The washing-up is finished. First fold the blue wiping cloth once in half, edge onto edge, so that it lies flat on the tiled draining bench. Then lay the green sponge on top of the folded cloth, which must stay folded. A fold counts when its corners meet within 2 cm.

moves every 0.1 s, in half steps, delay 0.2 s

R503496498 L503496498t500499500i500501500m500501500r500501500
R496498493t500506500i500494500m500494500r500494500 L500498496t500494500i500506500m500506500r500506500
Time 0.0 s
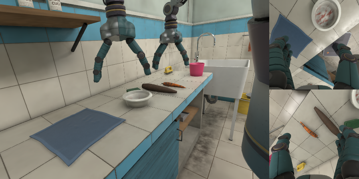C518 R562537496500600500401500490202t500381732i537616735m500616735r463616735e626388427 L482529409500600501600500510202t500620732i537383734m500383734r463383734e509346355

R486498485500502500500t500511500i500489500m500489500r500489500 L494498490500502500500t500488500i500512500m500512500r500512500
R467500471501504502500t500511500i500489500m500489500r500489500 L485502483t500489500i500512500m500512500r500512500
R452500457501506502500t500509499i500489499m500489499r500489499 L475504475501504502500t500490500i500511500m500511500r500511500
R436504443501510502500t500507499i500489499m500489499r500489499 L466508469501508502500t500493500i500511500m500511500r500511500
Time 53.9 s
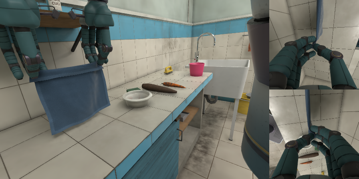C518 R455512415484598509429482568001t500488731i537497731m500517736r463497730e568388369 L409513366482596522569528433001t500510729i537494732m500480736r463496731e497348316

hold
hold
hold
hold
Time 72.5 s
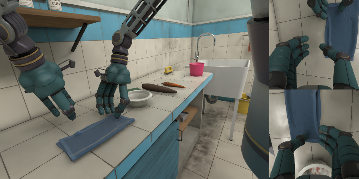C518 R465575402477595477428499569045t500462732i537535735m500535734r463535734e570422398 L420560382505591541570526433045t500538732i537465735m500465734r463465735e464386310

R497444499
R497460499
hold
hold
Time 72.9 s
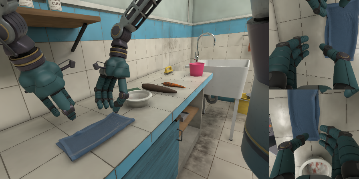C518 R464566403477595477428499569045t500462732i537535735m500535734r463535734e571417397 L420560382505591541570526433045t500538732i537465735m500465734r463465735e464386310

hold
hold
R512488500 L503492498t500505500i500494500m500495500r500495500
R523480500 L504488500t500511500i500489500m500489500r500489500
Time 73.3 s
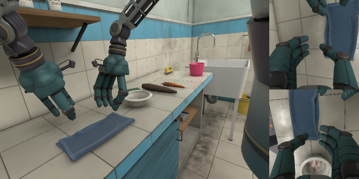C518 R464565403477595477428500569045t500462732i537535735m500535734r463535734e571416397 L420560382505591541570526433045t500538732i537465735m500465734r463465735e464386310

R540468501 L511490507498500501500t500516500i500484500m500484500r500484500
R558462499501502497500 L524492516495502503500t500518500i500482500m500482500r500482500
R577454502503506493500 L541488531492506505500t500515500i500485500m500485500r500485500
R588454501504508491500 L553480542486510509500i500491500
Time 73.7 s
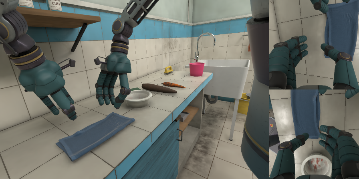C518 R468562403477595477428499569045t500462732i537535735m500535734r463535734e574411398 L420559383505591541570526433063t500547732i537456735m500456735r463456735e464385310

R585460501504506491500 L559478548484512508500
R575470503504506491500 L555480546481512507500e528466601
R565476502505506490500 L548482543481512507500e530472597
R559478500505506490500 L545482542479512508500e532476596
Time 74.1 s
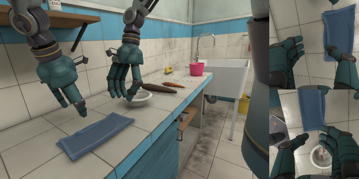C518 R484554404479596481431499573045t500462732i537535735m500535734r463535734e582394398 L429557390503594534565524428091t500560732i537442735m500441735r463441735e468378323

R558480499504504488500 L547484541480512506500e535480596
R559482500503506489500 L543484542481512507500e536482595
R558482502504506491500 L543484542481512507500e539486591
R566482503505506490500 L549484547479512508500e541488592
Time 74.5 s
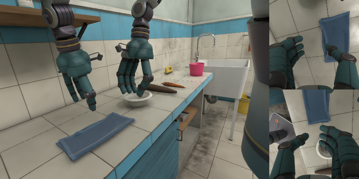C518 R496550404482597485435500576045t500462732i537535735m500535734r463535734e586384394 L439555399501598522558517420092t500561732i537441735m500441735r463441735e475372340

R572480502507508489500 L553484554479512508500e543494591
R579480502507510489500 L558484563482510509500e543498587
R590480505509510487500 L564484571488506507500
R601480507508510486500 L571484578493504504500
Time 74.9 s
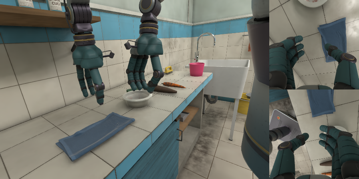C518 R511546406488599490440500580045t500462732i537535735m500535734r463535734e590373388 L449552410497600508550509414092t500561732i537441735m500441735r463441735e486368360

R609482507508510486500 L573486586
R610486509508510486500 L570488588499502503500
R608488510506508487500 L567490592
R606490511505508490500 L563490593
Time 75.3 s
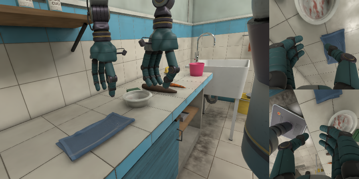C518 R532543408494600496446500584045t500462732i537535735m500535734r463535734e595363382 L463550427495600504548506412092t500561732i537441735m500441735r463441735e494367373

R595492511 L560492595499500498500
R581496508501502494500 L556494597
R558496506 L553498599
R537498503 L548502600501502497500
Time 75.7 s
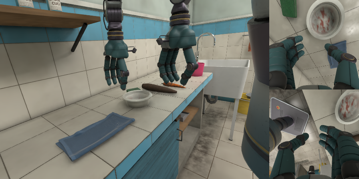C518 R552542410497600500450499587045t500462732i537535735m500535734r463535734e602357381 L475549446495600503548505412092t500561732i537441735m500441735r463441735e501370385

R519498500 L542504601
L539512600501500497500
L535524601501500497500
L531534594501500497500
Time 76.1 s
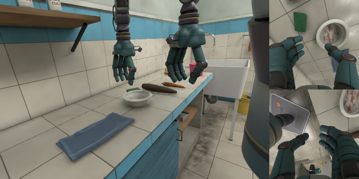C518 R559542411499600500451500587045t500462732i537535735m500535734r463535734e604356381 L484550467497600501547503412092t500561732i537441735m500441735r463441735e505379397

L523544578502500499500
R502496499 L515546554502500499500
L507540531
L502526515
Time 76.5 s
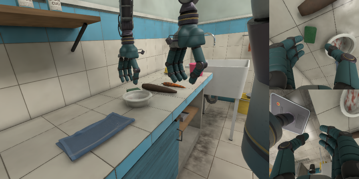C518 R559542411499600500450500587045t500462732i537535735m500535734r463535734e604357381 L489557484499600498548499412092t500561732i537441735m500441735r463441735e507390407

L500512504
hold
hold
hold
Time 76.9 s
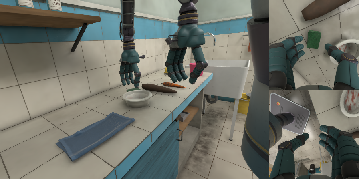C518 R559542411500600500450500587045t500462732i537535735m500535734r463535734e604357381 L490564489500600499548499412092t500561732i537441735m500441735r463441735e508397411

hold
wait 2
L499494498
hold
hold
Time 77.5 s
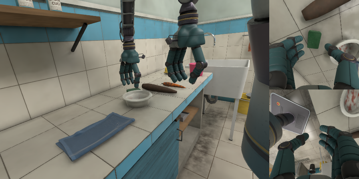C518 R559542411500600499450500587045t500462732i537535735m500535734r463535734e604357381 L490564489500600500548500412092t500561732i537441735m500441735r463441735e507397411

hold
L503504498500504500500
L504512500500508500500
L506524501500516500500
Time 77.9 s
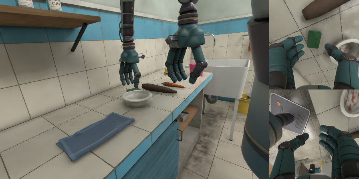C518 R558542411500600500450500587045t500462732i537535735m500535734r463535734e604357381 L490564489500600500548500412092t500561732i537441735m500441735r463441735e507397411

L505530504500520500500
L506540501500518500500
L503544501502512499500t500497500i500503500m500503500r500503500
L502538499503506501500t500495500i500505500m500505500r500505500
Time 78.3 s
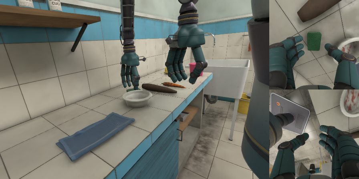C518 R559542411500600500450500587045t500462732i537535735m500535734r463535734e604357381 L491570489500600499537499407092t500561732i537441735m500441735r463441735e506401412

L501524497i500505500r500505500
L504506500t500495500i500505500m500505500r500505500
Lt500498500i500501500m500501500r500501500
Lt500495499i500503499m500502499r500503499
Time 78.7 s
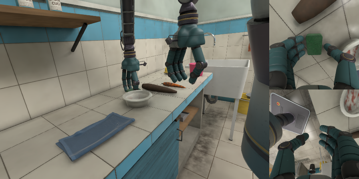C518 R558542411500600500450500587045t500462732i537535735m500535734r463535734e604357381 L490577490500600500533500406084t500557732i537446735m500445735r463445735e505408415

Lt500495500i500505500m500504500r500505500
Lt500490500i500510500m500510500r500510500
Lt500488500i500512500m500511500r500512500
Lt500488500i500512500m500512500r500512500
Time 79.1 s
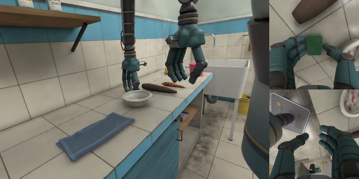C518 R558542411500600500450500587045t500462732i537535735m500535734r463535734e604357381 L491577490500600500533500406073t500551732i537451735m500450734r463451735e506407415

Lt500489500i500511500m500512500r500511500
Lt500497499i500501500m500501500r500501500
Lt500493498i500503499m500503499r500503499
Lt500490498i500504499m500504499r500505499
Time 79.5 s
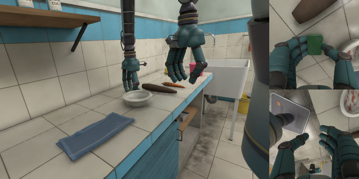C518 R559542411500600500450500587045t500462732i537535735m500535734r463535734e604357381 L491577490500600500533500406053t500542732i537462735m500461735r463462735e506407415

Lt500490498i500506499
L502486499r500505499
L502472499
L502450499i500504499m500504499r500503499
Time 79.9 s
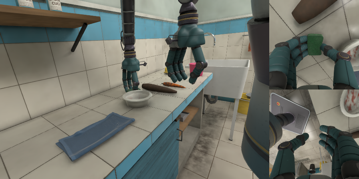C518 R559542411500600500450500587045t500462732i537535735m500535734r463535734e604357381 L491577490500600500533500406048t500538732i537463734m500462734r463464735e506407415

L502434496
L502424499r500503499
L502424499
L502442499
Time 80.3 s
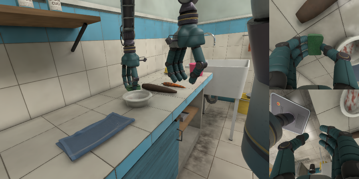C518 R559542411500600499450500587045t500462732i537535735m500535734r463535734e604357381 L491567489500600501533501406047t500538731i537464734m500463734r463464734e506401412

L502460499
L502482499
hold
hold
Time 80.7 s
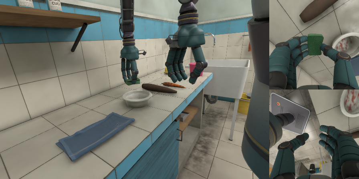C518 R559542411500600499450500587045t500462732i537535735m500535734r463535734e604357381 L491557490500600501533501406047t500538731i537464734m500463734r463465734e507393409

hold
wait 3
L504494500
hold
hold
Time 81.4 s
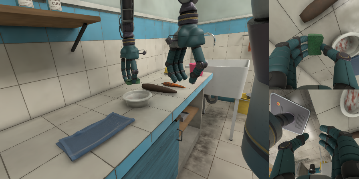C518 R559542411500600500450500587045t500462732i537535735m500535734r463535734e604357381 L491557490500600500533500406047t500538731i537464734m500463734r463465734e507393409

hold
L504496483
L503494467
L503490441500496500500
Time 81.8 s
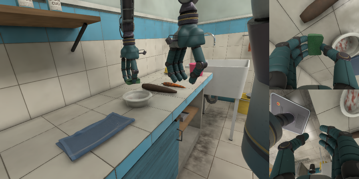C518 R559542411500600500450500587045t500462732i537535735m500535734r463535734e604357381 L491557490500600500533500406047t500538731i537464734m500463734r463465734e507393409

L502484423499494498500
L500484403499492498500
L497484393498490497500
L493486387498488497500
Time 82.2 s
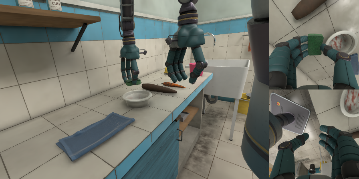C518 R559542411500600499450500587045t500462732i537535735m500535734r463535734e604357381 L491556475500600501537501407047t500538731i537464734m500463734r463465734e506384402

L486486388496488498500
L481488387495488496500e470472448
L475490388495486496500e466478446
L469492390495484496500
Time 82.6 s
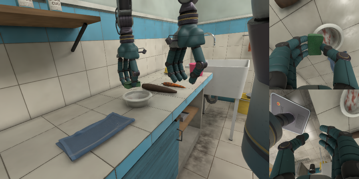C518 R559542411500600499450500587045t500462732i537535735m500535734r463535734e604357381 L489554455501600501543501410047t500538731i537464734m500463734r463465734e504375393

L463494393495484496500
L460494395495486496500
L456496396498486497500
L452496398498486497500
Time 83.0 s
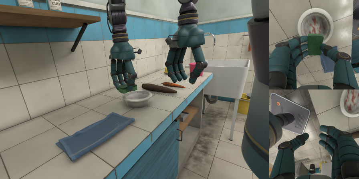C518 R558542411500600499450500587045t500462732i537535735m500535734r463535734e604357381 L483553433503600500553499415047t500538731i537465734m500463734r463465734e499369381

L448498398498484497500
L447500401496484498500
L447502401496486498500
L447504404496488498500
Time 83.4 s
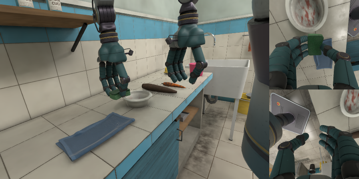C518 R559542411500600499450500587045t500462732i537535735m500535734r463535734e604357381 L472553413505600500561497421047t500538731i537464734m500463734r463465734e492366369

L444506403497488499500
L447512404497488499500
L448522405499490498500
L454538411499492498500
